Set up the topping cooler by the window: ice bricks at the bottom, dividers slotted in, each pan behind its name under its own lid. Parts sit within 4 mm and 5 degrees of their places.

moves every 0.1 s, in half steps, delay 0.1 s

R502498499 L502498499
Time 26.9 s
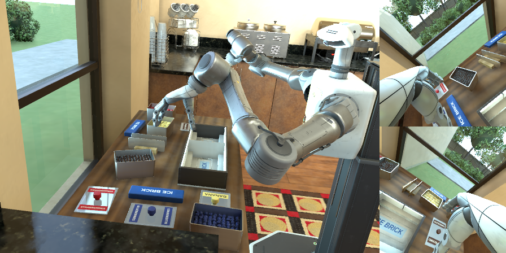C521 R538599635500600500402500519104t509490633i525612635m507613635r489613631e605579700 L495598508500600500598500481104t509510633i525388635m507387635r489387631e556587431

R502494499 L502494499
R502484499e497488499 L502484499e497488503
R503470501e497474499 L503468501e497474503
R504456501e497462499 L504456501e497462503
R504452499e497460499 L504452499e497460503
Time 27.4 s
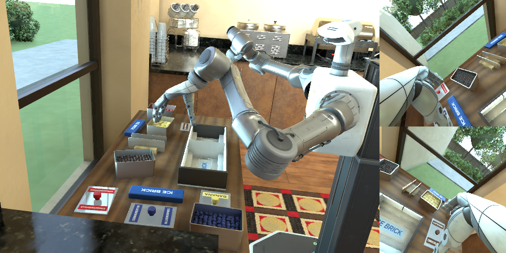C521 R538594635500600500402500519104t509490633i525612635m507613635r489613631e605576700 L495593508500600500598500481104t509510633i525388635m507387635r489387631e556584432

R502454499e496460499 L502454499e497460503
R500458500e497462499 L502458499e497460503
R502464499e497466499 L502462499e497466503
R502466499e497470499 L502466499e499470504
R502460499e497466499 L503460501e497464503
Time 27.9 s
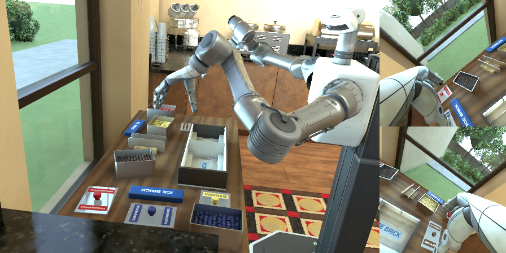C521 R538583635500600500402500519104t509490633i525612635m507613635r489613631e605564700 L495582508500600500598500481104t509510633i525388635m507387635r489387631e556573432

R503464501e500468500 L503464501e499468503
R504464501e500466500 L502462499e499466503
R502458499e497460499 L502458499e499460503
R502456499e497458499 L504458499e499460503
R502466499e500464500 L504466499e503464501
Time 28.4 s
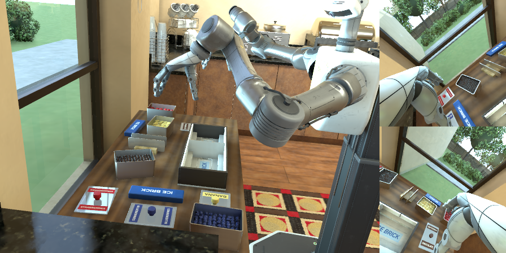C521 R538572635500600500402500519104t509490633i525612635m507613635r489613631e605554700 L495571508500600500598500481104t509510633i525388635m507387635r489387631e556562432

R502480499e498480501 L502480499e499478503
hold
hold
hold
hold
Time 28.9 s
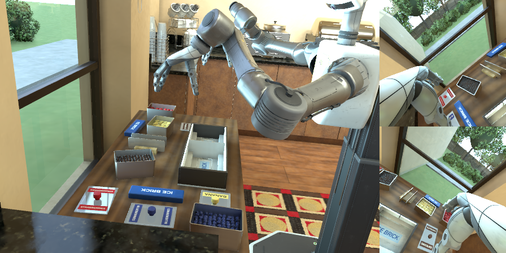C521 R538569635500600500402500519104t509490633i525612635m507613635r489613631e605549700 L495568508500600500598500481104t509510633i525388635m507387635r489387631e556557431

L504496501
R504498499
R504500494496500499500
R506506485489500497500 L502498499
R509510472482500496500e501510502
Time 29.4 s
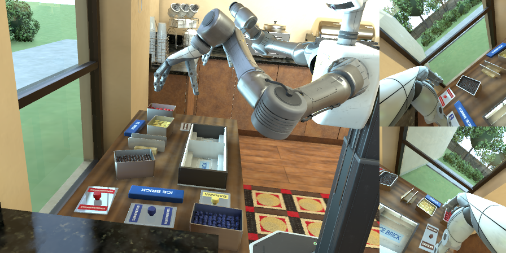C521 R538569635501600499402501519104t509490633i525612635m507613635r489613631e605549700 L495568508500600500598500481104t509510633i525388635m507387635r489387631e556557431

R514512460472500492500e503510501
R517514450465502489500e499518498
R520514439454506484500e500528500
R525508429444508479500e502530499
R526500422436512473500e501536497
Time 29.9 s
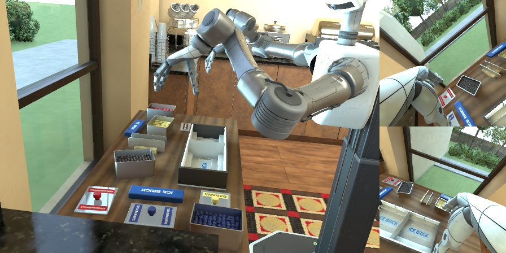C521 R543573619511593465403518519104t509490633i525612635m507613635r489613631e605553701 L495568508500600500598500481104t509510633i525388635m507387635r489387631e556557431

R528488419430516467500e504542499
R528472421423520458500e508542499
R521456425415526448500e510546499
R509440438410532439500e511552496
R492428456406538428500e516556497
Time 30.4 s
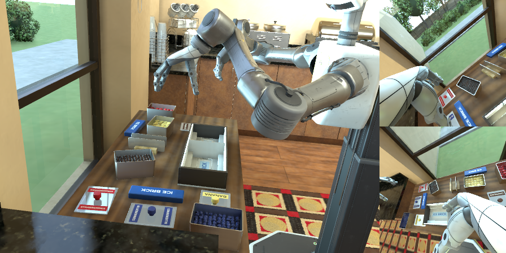C521 R549566598525548416419558509104t509490633i525612635m507613635r489613631e607563700 L495568508500600500598500481104t509510633i525388635m507387635r489387631e556557431

R471420482402542417500e520560496
R446422510399542405500e524560496
R423436541397544395500e525560494
R403458570397542389500e530558494
R396484592401540388500e530546496
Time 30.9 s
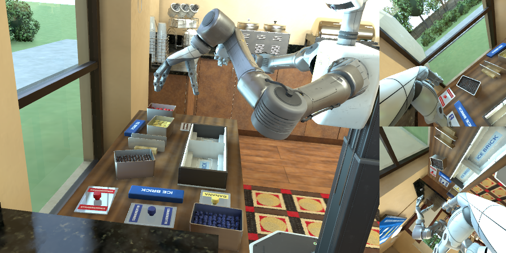C521 R536542595484454413481588457104t509490633i525612635m507613635r489613631e612576699 L495568508500600500598500481104t509510633i525388635m507387635r489387631e556557431

R400506603408534389500e530528501
R416518602414528394500e528506508
R434518592423522403500e524480515
R454508577435518414500e522452522
R473494564447516425500e522426527
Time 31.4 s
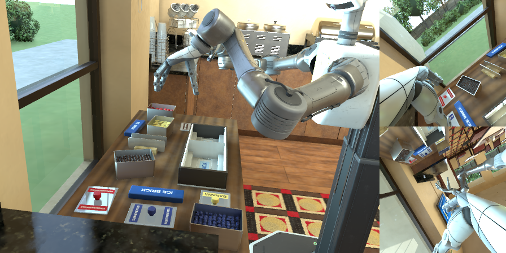C521 R507543626409466475522512403104t509490633i525612635m507613635r489613631e620579701 L495568508500600500598500481104t509510633i525388635m507387635r489387631e556557431

R487486557456514432500e526410527
R499482553464516436500e531404523
R506486555470520441500e534400520
R511498559475524443500e540406514
R521510563480526446500e545410508
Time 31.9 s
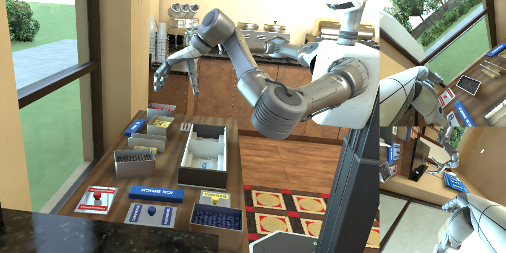C521 R504543643402521494499467406104t509490633i525612635m507613635r489613631e629555708 L495568508500600500598500481104t509510633i525388635m507387635r489387631e556557431

R530522564482526447500e545416502
R537534566486528446500e544426498
R548546560489526447500e540440495
R556552555491524448500
R563562551493520448500
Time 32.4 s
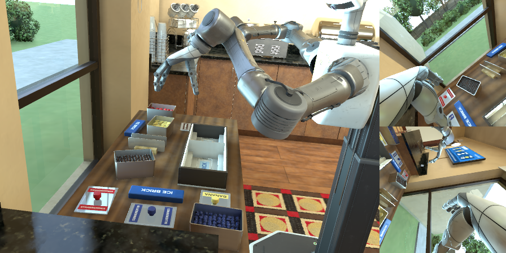C521 R514555661425566509458464416104t509490633i525612635m507613635r489613631e642533709 L495568508500600500598500481104t509510633i525388635m507387635r489387631e556557431

R570568546493516448500
R576570538492512450500
R579566528492510452500
R579562522493506454500
R575556515492502458500
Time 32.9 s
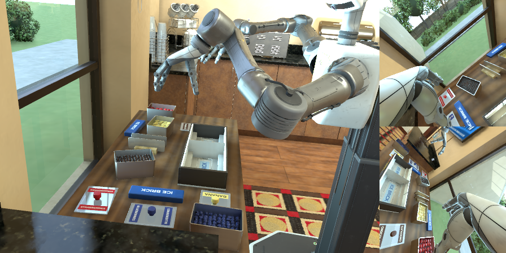C521 R533573672460591511437482425104t509490633i525612635m507613635r489613631e653524707 L495568508500600500598500481104t509510633i525388635m507387635r489387631e556557431

R570548508492498463500
R565538504492498469500
R555528501491498473500
R544520500491496480500
R534514499493496485500
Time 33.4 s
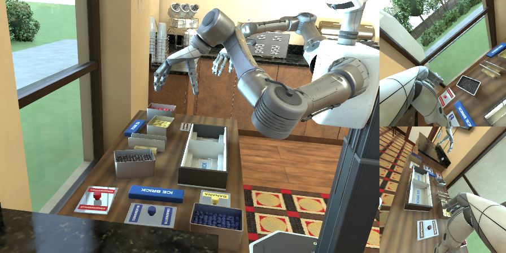C521 R554587674493600503434498425104t509490633i525612635m507613635r489613631e657521705 L495568508500600500598500481104t509510633i525388635m507387635r489387631e556557431

R525508498496498489500
R514504497
R504500499499500498500
hold
hold
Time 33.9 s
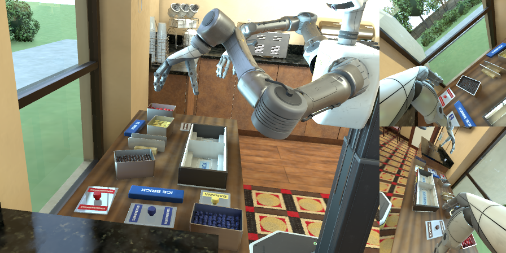C521 R559589674500600500435500424104t509490633i525612635m507613635r489613631e658521705 L495568508500600500598500481104t509510633i525388635m507387635r489387631e556557431

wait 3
R503496497
hold
hold
R504498499 L498514494500510500500t500499500i500501500m500501500r500501500
L495532491500520500500t501496501i500504501m500504500r500504500
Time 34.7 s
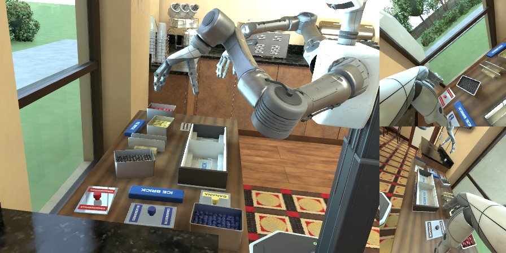C521 R559588673500600500435500424104t509490633i525612635m507613635r489613631e658520705 L495568508500600500598500481104t509510633i525388635m507387635r489387631e556557431

L491548486500528500500t501493500i500507500m500508500r500507500
L487558485501534502500t501491500i500509500m500510500r500510500
L486564484501536502500t502490500i500510500m500510500r500510500
L486566484502536499500t500499500i500501500m500501500
L487564485502536499500t500487501i500507501m500504500r500506500
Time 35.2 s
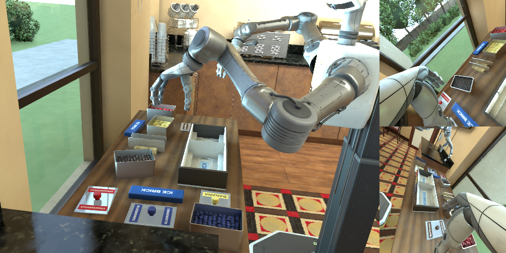C521 R559588673500600500435500424104t509490633i525612635m507613635r489613631e658520705 L492581505500600500589500455084t510499634i525399635m506399635r489398631e563564427

L487562485500538500500t500498500i500501500m500502500r500501500
L487564485501538502500t501497500i500503500m500505500r500502500
L487564485501536502500t500500499i500499500m500501500
L489564485500536500500t501483499i499508500m500505500
L487562485500538500500t500501500i500499500m500501500
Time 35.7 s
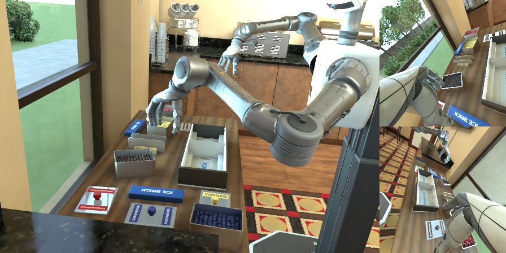C521 R559588673500600500435500424104t509490633i525612635m507613635r489613631e658520705 L488598502500600500570500429075t511494634i525402636m506403635r489403631e567571425

L487564485500538500500t499502500i500499499m500501500
L487564485500538500500t499509500i501498499
L487562485501538502500
L487562485501538502500
L487562485498536501500
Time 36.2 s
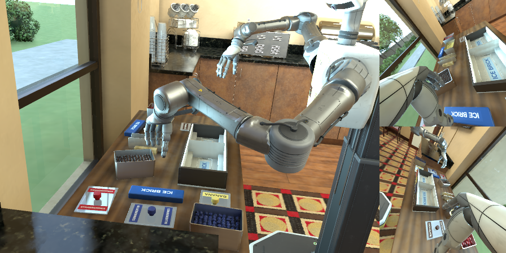C521 R559588673500600500435500424104t509490633i525612635m507613635r489613631e658520705 L484616498501600500540500408072t512493634i525404635m506405635r489403631e565578429

L487562487498536501500
L487562487500538500500
L487560485500536500500
L490550489498530501500
L493532492499520503500
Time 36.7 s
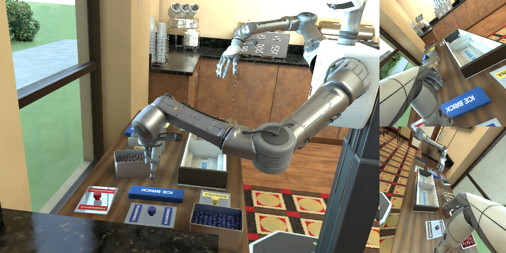C521 R559588673500600500435500424104t509490633i525612635m507613635r489613631e658520705 L479636494501600501502501400073t511494634i525404635m506405635r489403631e558584439

L498516494499510503500
hold
L502498499
L502498499500500500500
hold
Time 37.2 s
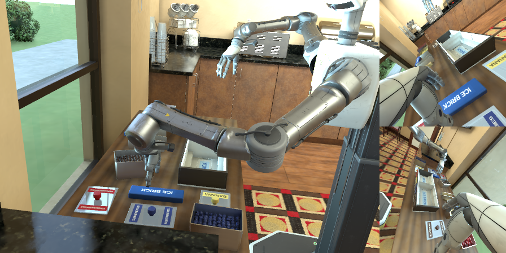C521 R559588673500600500435500424104t509490633i525612635m507613635r489613631e658520705 L478641493500600500493500400073t511494634i525404635m506405635r489403631e556585443

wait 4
L503496497
hold
hold
hold
L508510504
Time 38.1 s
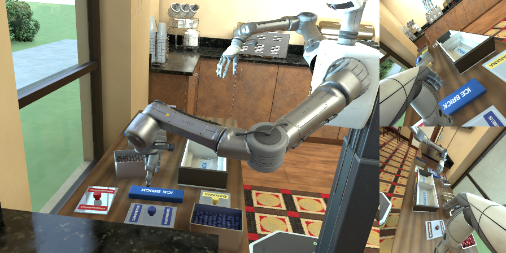C521 R559588673500600500435500424104t509490633i525612635m507613635r489613631e658520705 L478641493500600500492500400073t511494634i525404635m506405635r489403631e556585442

L516526509
L523542513
L525552513t500498500i500503500m500502500r500502500
L520550510t501495500i500506500m500505500r500505500
L512544504i500506500m500505500r500505500
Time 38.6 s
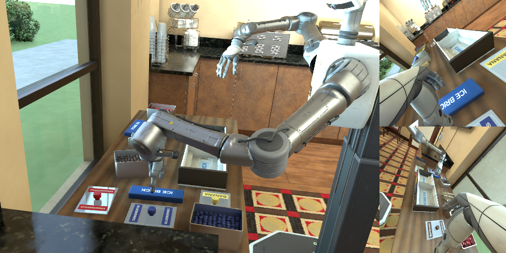C521 R559588673500600500435500424104t509490633i525612635m507613635r489613631e658520705 L481648495500600500492500400073t511494634i525404635m506405635r489403631e558590442

L507534502t501495500i500506500m500505500r500505500
L504524501t501496500i500506500m500505500r500505500
L502512499t501496500i500505500m500505500r500505500
Lt501496500i500505500m500505500r500505500
Lt501496500i500505500m500505500r500505500
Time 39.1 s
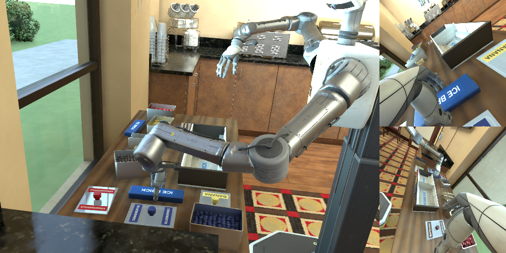C521 R559588673500600500435500424104t509490633i525612635m507613635r489613631e658520705 L484658496500600500493500400057t512487634i525414635m506412635r489411631e560594444

Lt501496500i500499500m500505500r500505500
Lt500501500m500502500r500505500
Lt501484498i499509499m500504499r500505500
L502494499t503466492i498519496m500509497r500504499
L502480499t505454485i498525494m500513496r500506499
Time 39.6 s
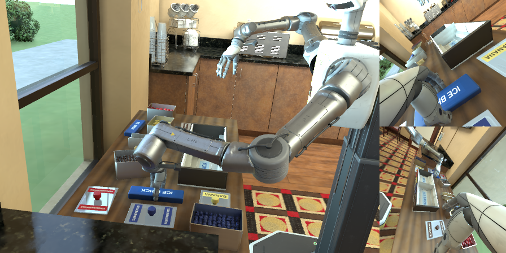C521 R559588673500600500435500424104t509490633i525612635m507613635r489613631e658520705 L484658496500600500492500400051t513484634i525417635m506417636r489418632e560594444

L503460501t504455485r500507499
L505432509500496500500t505455485i498526494m500515496
L510410516500492500500t505455485e498464475
L516404530500488500500t505455484i498526493e500464475
L523410543500482500500t505455484e503470478
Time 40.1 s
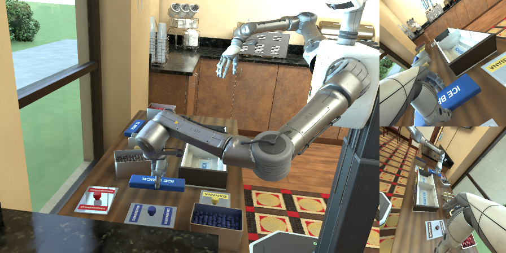C521 R559588673500600500435500424104t509490633i525612635m507613635r489613631e658520705 L484647497500600500495500400047t513482634i525418635m507418635r489418632e560589440

L529434562500474500500t505454484
L536460576502468499500t505455484
L541480585502464499500t505454484
L542492587502464499500t505454484
L542498587502464499500t505455484r500508498
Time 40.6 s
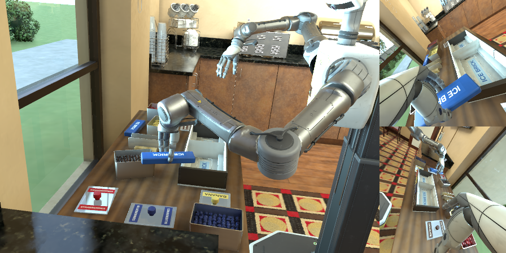C521 R559588673500600500435500424104t509490633i525612635m507613635r489613631e658520705 L491630513500600499518499402047t513482634i526419635m507418635r489418632e562587436

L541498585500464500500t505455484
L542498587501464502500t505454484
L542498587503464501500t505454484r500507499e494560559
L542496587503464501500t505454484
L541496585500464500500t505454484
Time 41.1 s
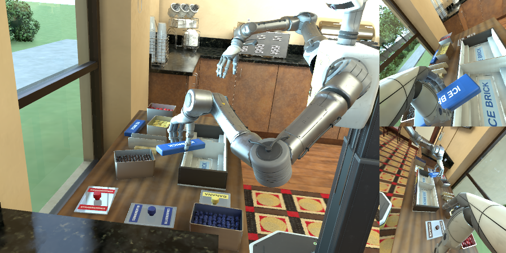C521 R559588674500600500435500424104t509490633i525612635m507613635r489613631e658520705 L503630540500600500553500415047t513482634i526419635m507418635r489418631e561599446

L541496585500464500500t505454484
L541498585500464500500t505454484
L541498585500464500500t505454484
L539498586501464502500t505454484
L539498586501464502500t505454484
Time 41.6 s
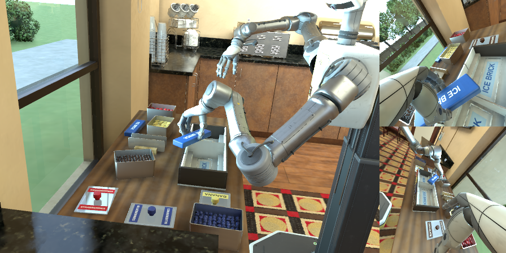C521 R559588674500600500435500424104t509490633i525612635m507613635r489613631e658520705 L514630564501600500579500439047t513482634i526419635m507418635r489418632e558612470

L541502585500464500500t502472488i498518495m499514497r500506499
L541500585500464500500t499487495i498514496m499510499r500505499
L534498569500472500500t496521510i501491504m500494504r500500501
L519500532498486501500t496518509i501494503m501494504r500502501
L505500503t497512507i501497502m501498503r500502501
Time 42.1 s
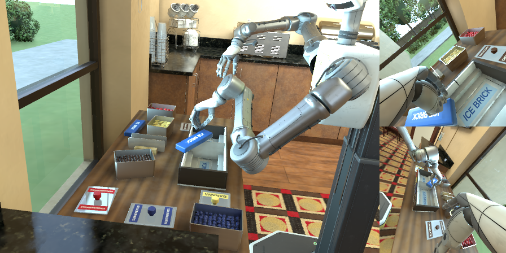C521 R559588674500600500435500424104t509490633i525612635m507613635r489613631e658520705 L524630588500600501595500468000t519448627i523437633m506437632r489428630e559619500

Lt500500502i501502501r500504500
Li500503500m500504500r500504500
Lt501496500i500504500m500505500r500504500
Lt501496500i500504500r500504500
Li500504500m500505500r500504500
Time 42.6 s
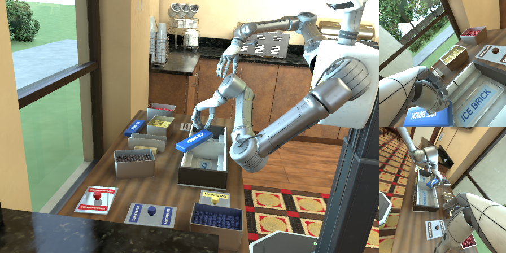C521 R559588674500600500435500424104t509490633i525612635m507613635r489613631e658520705 L525630588500600500595500469007t517459634i525435635m507437635r489433631e559619502

Lt500501500i500501500m500499500r500503500
L501486497t499509500i500496500m500495500r500499500
L501470497t498512500i500492500m500491500r500494500
L497462486502504499500t498512500i500490500m500490500r500491500
L492466469502512499500t498511500i500489500m500489500r500489500
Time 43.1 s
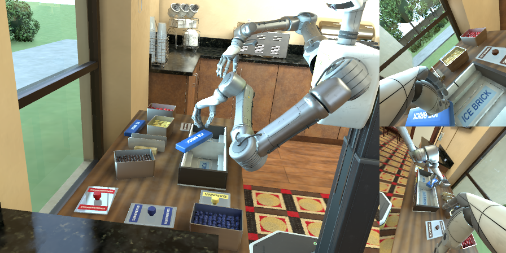C521 R559588674500600500435500424104t509490633i525612635m507613635r489613631e658520705 L525627588500600500595500469013t516464634i525435635m507435635r489434631e559618503

L487476454504518501500t498511500i500489500m500489500r500489500
L484490446506520500500t498511500i500489500m500489500r500489500
L483496442506522500500t498511500i500489500m500489500r500490500
L483496442506522500500t498511499i500489500m500489500r500490500
L483496442506522498500t498511499i500489500m500489500r500489500
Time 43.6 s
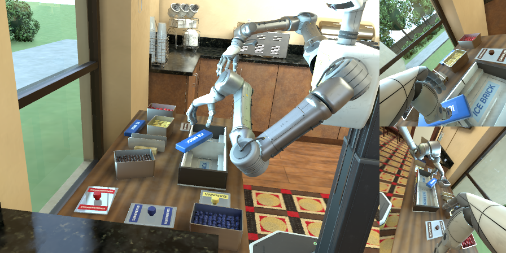C521 R559588673500600500435500424104t509490633i525612635m507613635r489613631e658520705 L521622577500600504589502454048t513481634i525417635m507417635r489416631e558617488

L481496443506522498500t498510500i500491500m500491500r500490500e506484422
L483496449506520500500t499506500
L488496458506516500500
L494498475504510499500
L498498488
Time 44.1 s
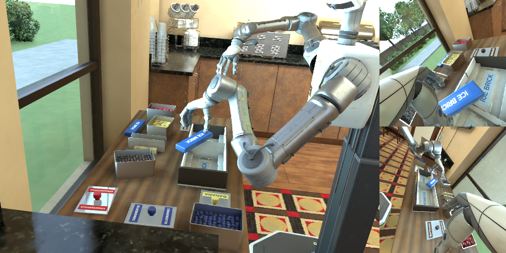C521 R559588674500600500435500424104t509490633i525612635m507613635r489613631e658520705 L516621563502600509578504438073t511494634i525405635m507405635r489404631e560614469

hold
hold
hold
hold
hold
L502510506
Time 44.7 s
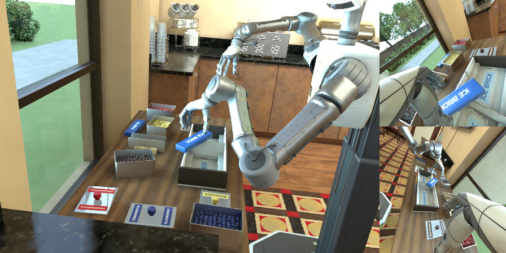C521 R559588674500600500435500424104t509490633i525612635m507613635r489613631e658520705 L516621562502600509577504437073t511494634i525404635m507405635r489403631e561614467

L501522515
L501534523
L502542525t501497500i500502500m500502500r500502500
L501542516500502500500t501494500i500506500m500505500r500505500
L503536508t501494500r500505500
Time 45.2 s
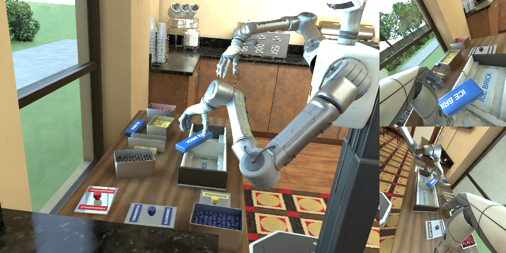C521 R559588674500600500435500424104t509490633i525612635m507613635r489613631e658520705 L516628567503600509577504437072t511493634i525405635m507405635r489404631e562617471

L503528501t501495500i500506500m500505500r500505500
L503522497t501495500i500505500m500505500r500505500
L501512497i500505500m500505500r500505500
Lt501496500i500505500m500505500r500505500
L501498497t501496500i500505500m500505500r500505500
